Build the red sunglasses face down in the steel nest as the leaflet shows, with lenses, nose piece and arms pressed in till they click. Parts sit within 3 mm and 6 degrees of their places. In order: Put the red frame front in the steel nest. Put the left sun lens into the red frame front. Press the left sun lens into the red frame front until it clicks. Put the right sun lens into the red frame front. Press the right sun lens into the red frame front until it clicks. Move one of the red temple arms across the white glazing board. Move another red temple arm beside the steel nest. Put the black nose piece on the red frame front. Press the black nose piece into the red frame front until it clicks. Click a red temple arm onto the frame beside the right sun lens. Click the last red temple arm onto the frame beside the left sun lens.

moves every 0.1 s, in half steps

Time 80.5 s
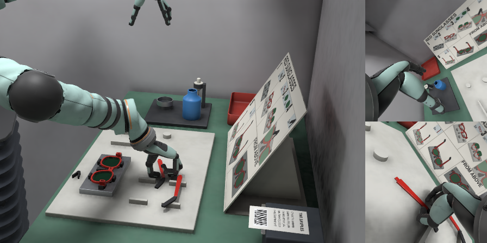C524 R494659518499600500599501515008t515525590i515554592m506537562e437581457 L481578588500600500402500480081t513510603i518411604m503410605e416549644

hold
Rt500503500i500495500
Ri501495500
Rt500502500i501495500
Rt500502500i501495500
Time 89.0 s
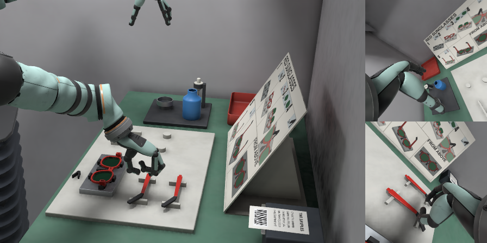C524 R483645495500600500598500481009t514524590i515555591m506536562e425568442 L481578588500600500402500480081t513510603i518411604m503410605e416549644

Rt500499501i500501502m499500501
Rt500494507i499508509m499501510
Rt500482514i501521514m498512530
Rt501475513i503527511m499532540
Rt499472506i505524504m501549532
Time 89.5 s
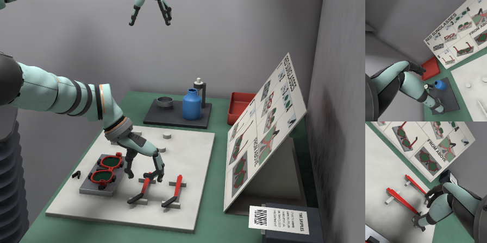C524 R483645495500600500598500481050t515504605i516580606m504554598e425568442 L481578588500600500402500480081t513510603i518411604m503410605e416549644

Rt498481500i505513499m501539514
Ri503506499m502525502
Rm501511499
hold
R493494503500496500500t500506501i500494501m500492500
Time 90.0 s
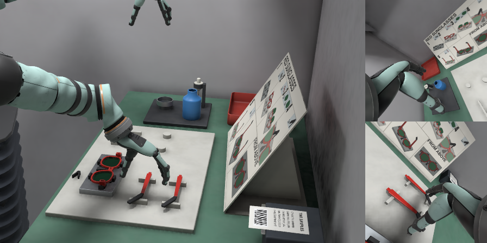C524 R483645495500600500598500482081t513490603i520589604m506589605e425568442 L481578588500600500402500480081t513510603i518411604m503410605e416549644

R487492506500488500500t500511501i500488501m500488500
R478488511500478498500t500513501i500487501m500488500
R465484517500466500500t500512500i500490500m500488500
R454482523500452500500t500511500i500490500m500488500
R447482528500442500500t500511500i500490500m500488500
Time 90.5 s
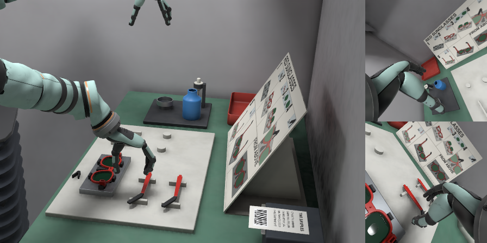C524 R475642500500600500599500514049t513508605i520570606m505569605e420566438 L481578588500600500402500480081t513510603i518411604m503410605e416549644

R443484532500436500500t500512500i500490500m500489500
R440486533500434500500t500510500m500495500
R439492531500434502500t500503500i500494500m500495500
R439496531502434502500t500503500
R441502531502434502500t500502499i500497499
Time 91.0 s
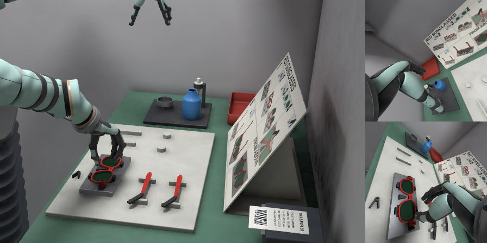C524 R459641508500600499572500569030t513518605i520560606m505559605e413562434 L481578588500600500402500480081t513510603i518411604m503410605e416549644

R440506533500434500500t500502500e507490507
R442512532500436500500e516492513
R447518528502442502500e524498518
R456520524502454502500
R467520517500466500500
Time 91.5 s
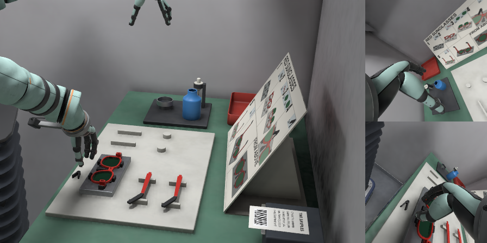C524 R446645515501600500529500596028t513519605i520559605m505559605e416561436 L481578588500600500402500480081t513510603i518411604m503410605e417549644

R478518513500478500500
R489512506500490502500
R493506503500496502500
hold
hold
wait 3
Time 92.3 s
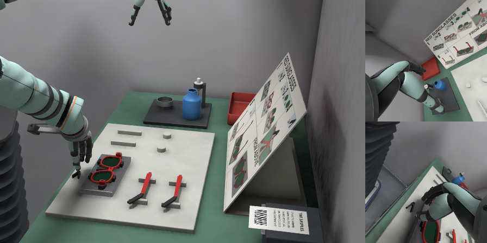C524 R444648516500600500521500598027t513519605i520559605m505559605e418562437 L481578588500600500402500480081t513510603i518411604m503410605e417549644

R493504503
R489512506
R485518508
R485522508498500498500
R487520504
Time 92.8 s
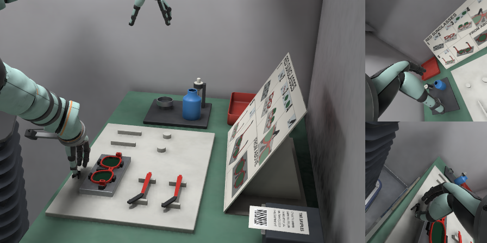C524 R442653517501600499521500598027t513519605i520559605m505559605e420565438 L481578588500600500402500480081t513510603i518411604m503410605e417549644

R493516503
R496512501
R498506502
hold
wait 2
Rt500506500i500497501m500495500
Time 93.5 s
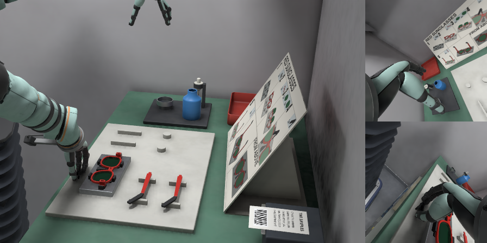C524 R441656517501600499521501598028t513519605i520559605m505559605e421568438 L481578588500600500402500480081t513510603i518411604m503410605e417549644

hold
Ri500496500m500495500
Ri500496500m500498500
Rt500504499i500497499m500498499
Ri500497499m500498499
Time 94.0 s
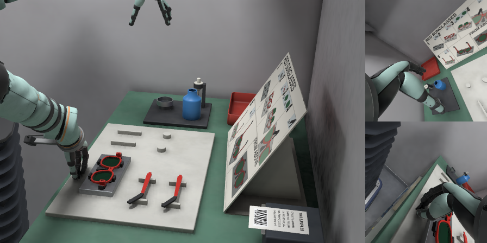C524 R441656517501600499521501598018t513524605i520555606m505554605e421568438 L481578588500600500402500480081t513510603i518411604m503410605e417549644

Rt500504499
hold
hold
R498494502
R498490502
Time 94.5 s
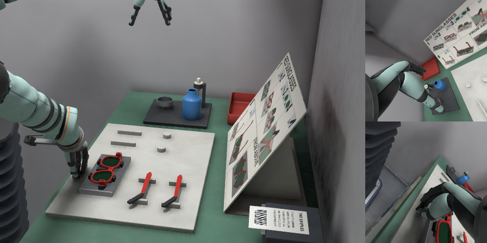C524 R441656517501600499521501598014t513526604i520554605m505552605e421568438 L481578588500600500402500480081t513510603i518411604m503410605e417549644

R496482501
R496472501
R497464504
R498460502
R496466501
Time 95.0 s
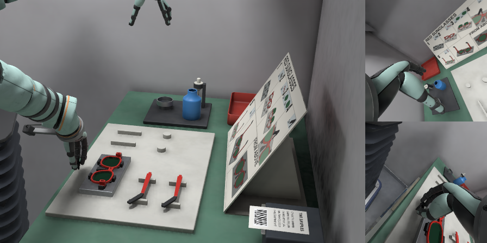C524 R441648517501600499521501598014t513526604i520554605m505552605e418563437 L481578588500600500402500480081t513510603i518411604m503410605e417549644

R496476501
hold
R498496502
hold
hold
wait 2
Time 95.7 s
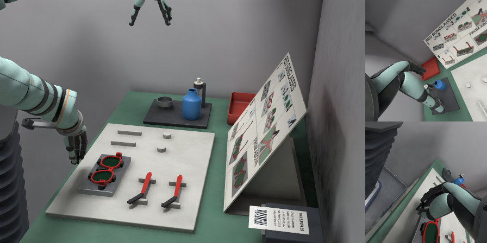C524 R441646517501600499521500598014t513527604i520554605m505552605e417561437 L481578588500600500402500480081t513510603i518411604m503410605e417549644

R500496502500504500500
R502494502500508500500
R502494502500514500500
R504492503500520500500
R508490501500524500500
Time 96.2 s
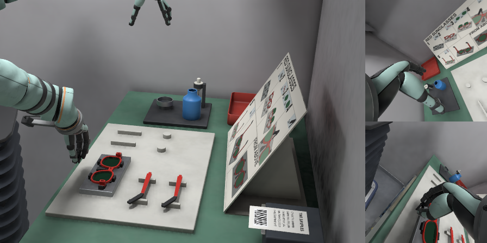C524 R442645517500600499529501596014t513527604i520554605m505552605e416562436 L481578588500600500402500480081t513510603i518411604m503410605e417549644

R510492502500526500500
R510492502500528500500
R510490502500530498500
R510490502500530498500
R508492501500528500500
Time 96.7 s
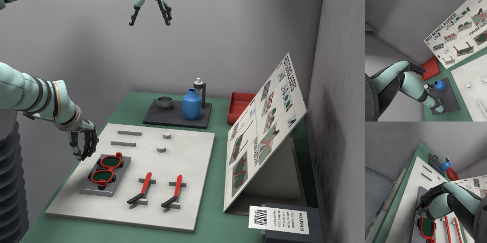C524 R446643517500600499555500583014t513527604i520554605m505552604e415564435 L481578588500600500402500480081t513510603i518411604m503410605e417549644

R508492501500528500500
R510492502500528498500
R510492502500528498500
R508494501500528500500
R508494501500530500500
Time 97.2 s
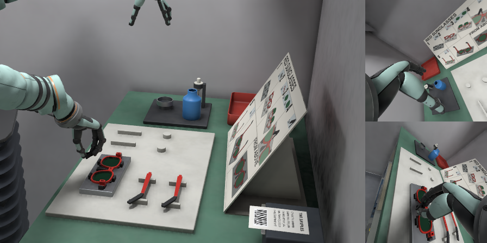C524 R449642517500600500576500565014t513527604i520554605m505552604e417567436 L481578588500600500402500480081t513510603i518411604m503410605e417549644

R510494502500530500500
R510494502500528500500
R510494502500528500500
R510494502498528498500
R508496503498528498500e524506518
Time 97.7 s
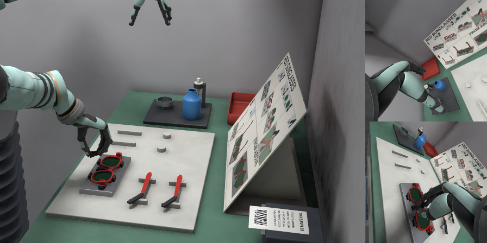C524 R452641517500600500591500542014t513527604i520554605m505552604e421569438 L481578588500600500402500480081t513510603i518411604m503410605e417549644

R508498501500528500500
R510496502500528500500
R510498502500528500500
R510498502500530498500
R508498501498530498500
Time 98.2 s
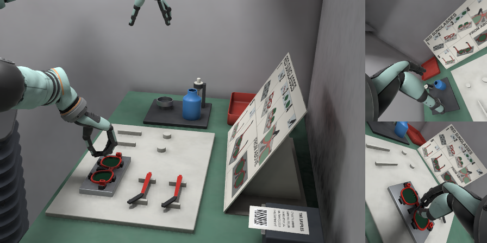C524 R455641517500600500599500516014t513527604i520554605m505552604e426572443 L481578588500600500402500480081t513510603i518411604m503410605e416549644

R508496501498528500500
R510496502500528500500
R510498502500528500500
R508500501500526500500
R508504501498524500500
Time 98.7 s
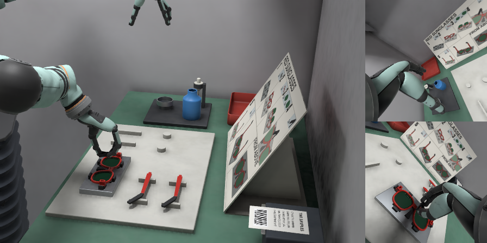C524 R459641517500600500599500489014t513527604i520554605m505552604e431574448 L481578588500600500402500480081t513510603i518411604m503410605e416549644

R506508501498520500500
R502510502500514498500
R500514500500508498500
R498514500
R498510502
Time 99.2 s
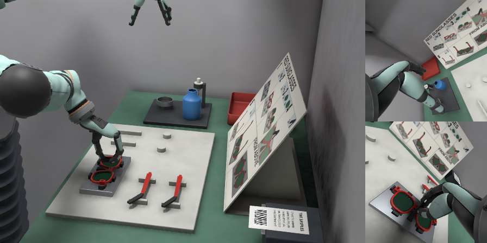C524 R460645517500600500597500477014t513527604i520554605m505552604e434577451 L481578588500600500402500480081t513510603i518411604m503410605e416549644

R498506502
hold
hold
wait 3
R498502500
R498506500500500502500
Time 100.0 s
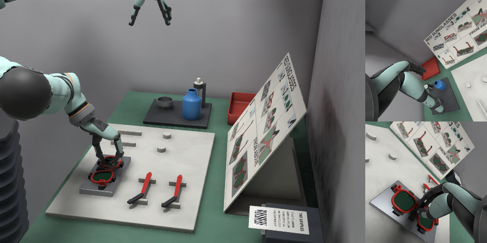C524 R460647517501600500597499477014t513527604i520554605m505552604e434578452 L481578588500600500402500480081t513510603i518411604m503410605e416549644

R498508502
R498510502
R498508502
R498506502
hold
